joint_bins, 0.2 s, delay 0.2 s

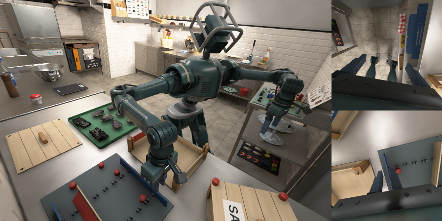R joints 71 84 -65 87 -92 96 -12, 401 -540 91, 1 1 -100, 26 -97 0, 21. L joints 99 19 -86 89 -82 97 -109, 463 36 153, 0 0 -100, 0 -100 0, 110. Torso joints 382. Base. Camera 636 -716 543, -69 52 -51, 56 82 8

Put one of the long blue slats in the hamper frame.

128 128 128 128 128 128 128 49 128 128 128 128 128 128 128 255 128 128 128 128
